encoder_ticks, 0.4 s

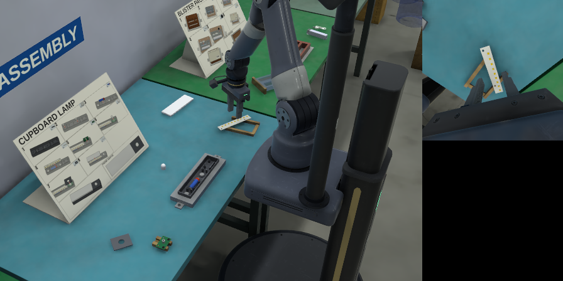R joints 32 34 113 1 32 -93, 347 -175 63, 1 0 -100, 87 -50 0, 42. Torso joints 513. Base. Camera -289 1272 1204, 35 -69 -63, -89 -45 0
2408,2436,3339,2056,2414,995,42,513,0,0,2048

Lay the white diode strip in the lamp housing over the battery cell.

2410,2462,3338,2048,2386,999,42,513,0,0,2048
